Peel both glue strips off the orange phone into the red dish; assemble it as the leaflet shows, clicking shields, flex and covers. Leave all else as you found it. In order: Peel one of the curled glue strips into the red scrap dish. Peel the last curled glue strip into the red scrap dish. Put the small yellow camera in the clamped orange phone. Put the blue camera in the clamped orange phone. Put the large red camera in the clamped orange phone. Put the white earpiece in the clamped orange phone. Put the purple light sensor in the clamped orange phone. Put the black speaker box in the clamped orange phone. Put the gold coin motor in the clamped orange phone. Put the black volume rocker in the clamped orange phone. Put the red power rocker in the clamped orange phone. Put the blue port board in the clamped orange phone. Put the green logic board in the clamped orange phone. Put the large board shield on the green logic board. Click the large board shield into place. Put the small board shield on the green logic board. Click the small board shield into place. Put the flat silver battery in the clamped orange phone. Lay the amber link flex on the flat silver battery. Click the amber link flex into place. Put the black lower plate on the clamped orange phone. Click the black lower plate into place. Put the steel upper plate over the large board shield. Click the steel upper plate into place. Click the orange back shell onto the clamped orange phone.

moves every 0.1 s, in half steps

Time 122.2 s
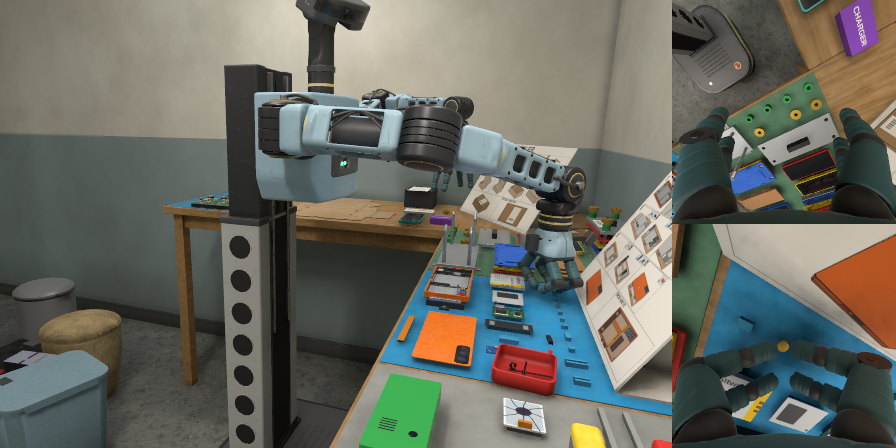C513 R603580461500600500517500402010t519487609i519513610m481513609r481487609e535505432 L586542586500600500576500565112t519566631i519434631m481434631r481566631e532485640

hold
Rt500504501i500495500m500495500
Rt500505500i500495500m500495500r500505500
Rt500505500i500495500m500495500r500505500
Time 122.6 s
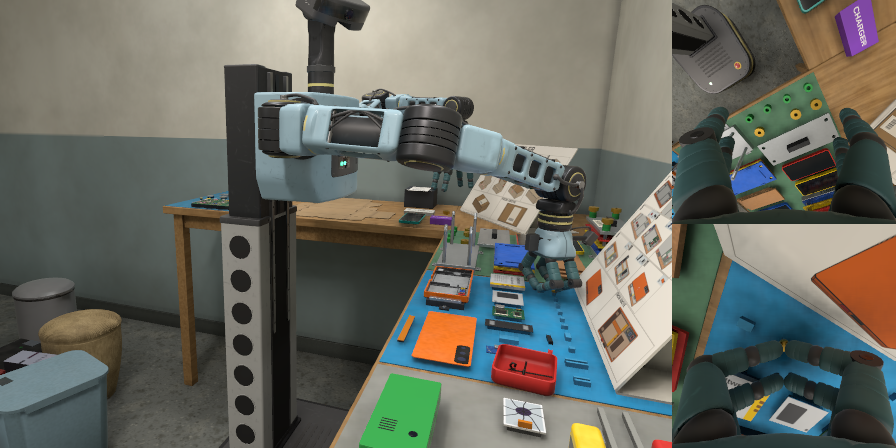C513 R603580461500600500517500402001t519492610i519509610m481507609r481493609e535505432 L586542586500600500576500565112t519566631i519434631m481434631r481566631e532485640

Rt500501499i500498498m500499499r500501499
R499502498t500502497i500496496m500498497r500502497
Ri500495496
Rt500504498i500494497m500497498r500503498
Rt500504498
hold
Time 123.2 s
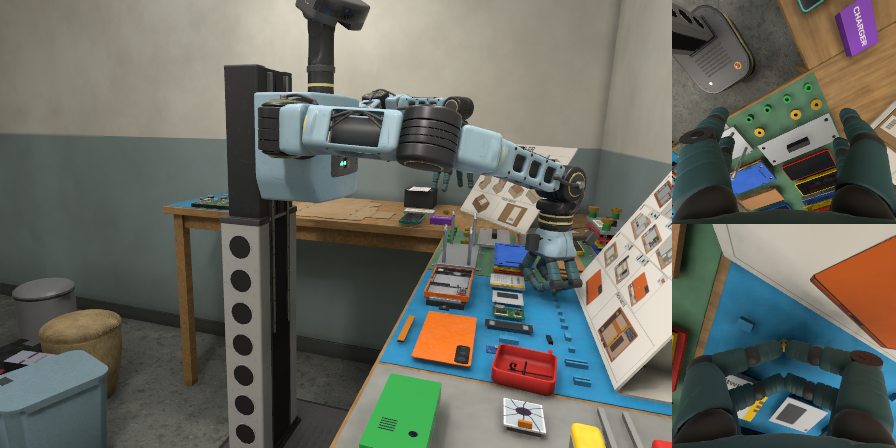C513 R603580461500600500517500402001t519491609i519509609m481506608r481493608e535505432 L586542586500600500576500565112t519566631i519434631m481434631r481566631e532485640

R492496500500498500500
R485484502498496499500
R470476504496484499500e488474476
R450470507491466495500e482462468
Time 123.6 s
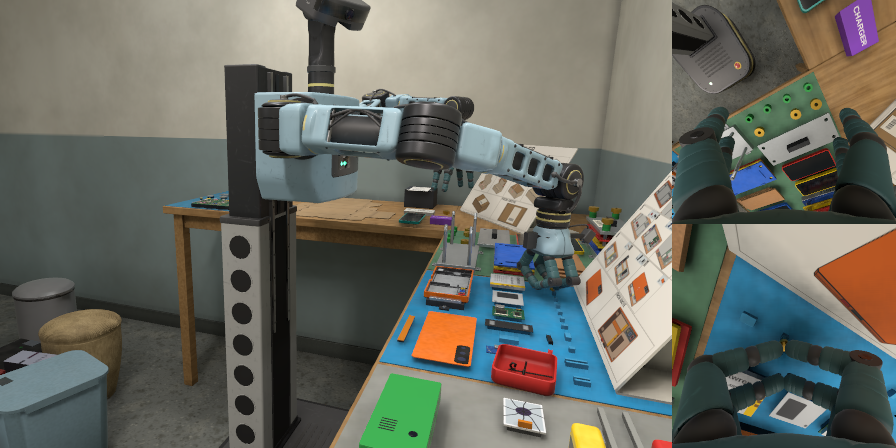C513 R602579461500600499520499402001t519492609i519509610m481506608r481493608e534504431 L586542586500600500576500565112t519566631i519434631m481434631r481566631e532485640

R428472514485446494500
R408474517482428491500
R397476522480416490500
R391478526478410488500e453458450
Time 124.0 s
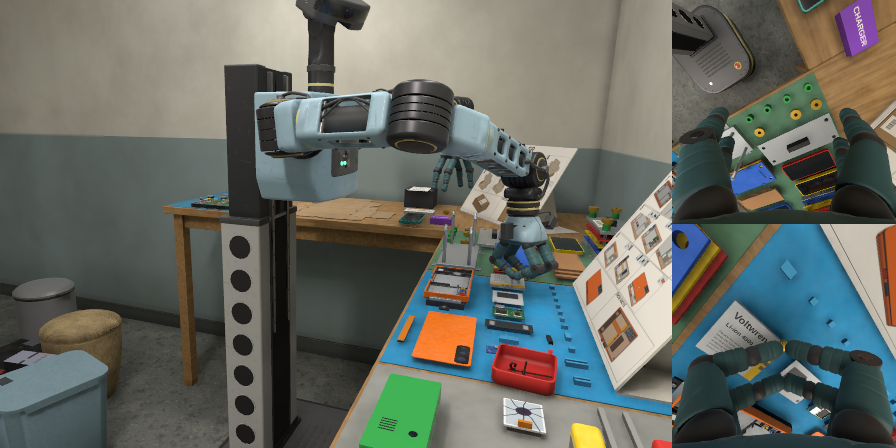C513 R591575463506600492546491412001t519492609i519509611m481506608r481493608e528497423 L586542586500600500576500565112t519566631i519434631m481434631r481566631e532485640

R395484534481412487500e461462462
R407490539483418485500e468466473
R422498543487428486500i500494495m500497498
R438504543491440487500
